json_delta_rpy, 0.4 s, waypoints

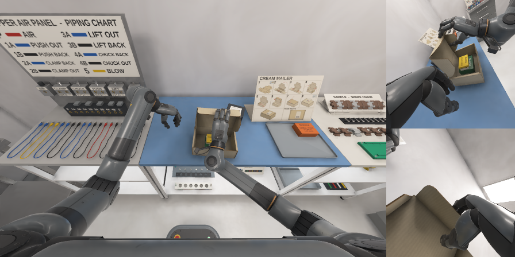R 583 -131 1080, 93 -30 -23, 23 -1 97, 48, tips 17 14 123, 26 79 125, 6 79 125, -16 80 121. L 579 107 1032, -3 -2 -100, -40 92 -1, 25, tips 17 -26 124, 25 -68 125, 6 -68 125, -14 -68 121. Base. Head 0 49. Camera 129 0 1516, 66 0 -75, 0 -100 0

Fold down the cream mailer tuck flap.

{"right": {"position": {"x": 3.1, "y": 0.0, "z": 31.0}, "rotation": {"roll": 1.6, "pitch": 17.6, "yaw": 0.0}, "thumb": {"thumb_x": 0.1, "thumb_y": 0.1, "thumb_z": 0.0}, "index": {"index_x": -0.1, "index_y": 0.0, "index_z": 0.0}, "middle": {"middle_x": 0.0, "middle_y": 0.2, "middle_z": 0.0}, "ring": {"ring_x": -0.2, "ring_y": 0.0, "ring_z": 0.1}}, "left": {"position": {"x": -0.1, "y": 0.1, "z": 0.0}, "thumb": {"thumb_x": 0.1, "thumb_y": 0.1, "thumb_z": 0.0}, "index": {"index_x": -0.2, "index_y": 0.3, "index_z": 0.0}, "middle": {"middle_x": 0.0, "middle_y": 0.4, "middle_z": -0.1}, "ring": {"ring_x": 0.2, "ring_y": -0.1, "ring_z": 0.0}}, "head": {"pan": -0.1, "tilt": 0.0}}
